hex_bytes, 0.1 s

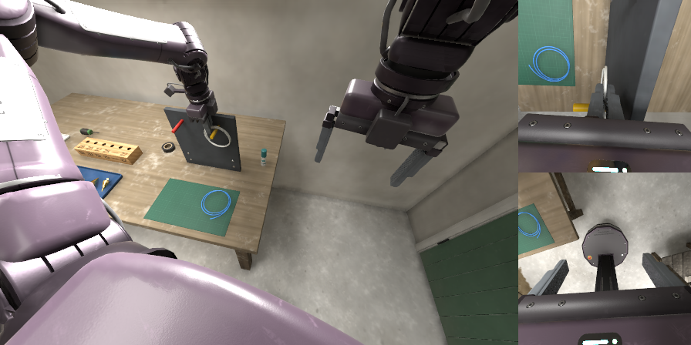R 160 226 201, 0 100 0, 90 0 -43, 110. L -178 413 540, 2 100 9, 22 -9 97, 4. Base. Camera 1483, 0 77 63, 100 0 0

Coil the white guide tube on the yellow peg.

8008008008008008000008067FE80C800800800D46800800800
